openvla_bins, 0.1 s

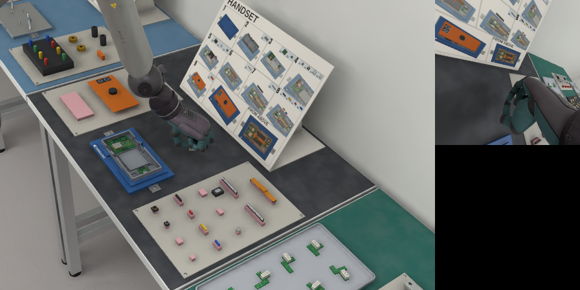R -61 11 1430, -7 76 65, 100 5 5, 3, tips 18 33 107, 18 58 108, 6 43 71, -10 40 63, -22 40 57. Base. Camera 979, 7 -76 -64

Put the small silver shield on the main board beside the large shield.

119 127 129 126 139 137 4 128 128 128 128 128 128 128 128 128 128 128 128 128 128 128 128 128 128
